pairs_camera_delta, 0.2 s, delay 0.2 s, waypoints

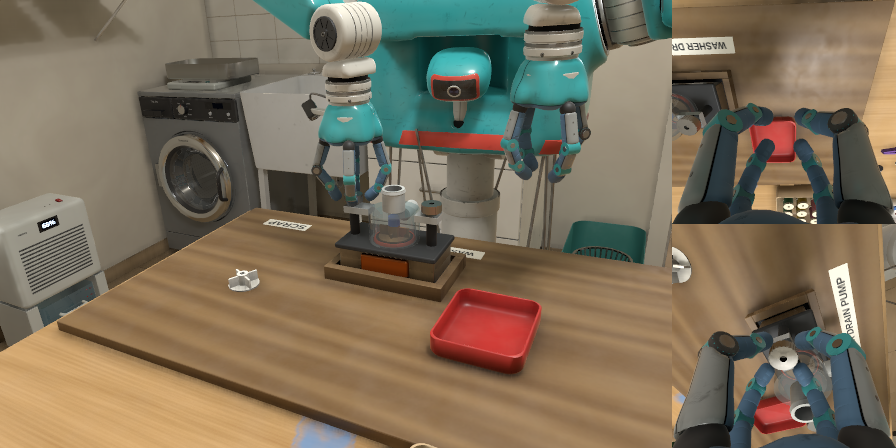R 24 -44 764, 6 92 39, 99 -1 -12, 32, tips 0 -23 123, 22 0 123, 0 22 123, -22 0 123. L 247 -68 648, 8 92 39, 97 -17 20, 31, tips 0 22 123, 22 0 123, 0 -22 123, -22 0 123. Base. Camera 383, -7 -92 -38

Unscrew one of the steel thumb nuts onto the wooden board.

R: position x=+1 y=+1 z=+0 rotation rx=+0.5 ry=+5.3 rz=+2.1 grip=-4 thumb thumb_x=+0 thumb_y=+3 thumb_z=+0 index index_x=-4 index_y=+0 index_z=+0 middle middle_x=+0 middle_y=-4 middle_z=+0 ring ring_x=+3 ring_y=+0 ring_z=+0 | L: position x=+0 y=+0 z=+0 rotation rx=-0.1 ry=-0.3 rz=-0.1 grip=-1 thumb thumb_x=+0 thumb_y=+0 thumb_z=+0 index index_x=+0 index_y=+0 index_z=+0 middle middle_x=+0 middle_y=+0 middle_z=+0 ring ring_x=+0 ring_y=+0 ring_z=+0 | base forward=+0 left=+0 turn_left=+0.0
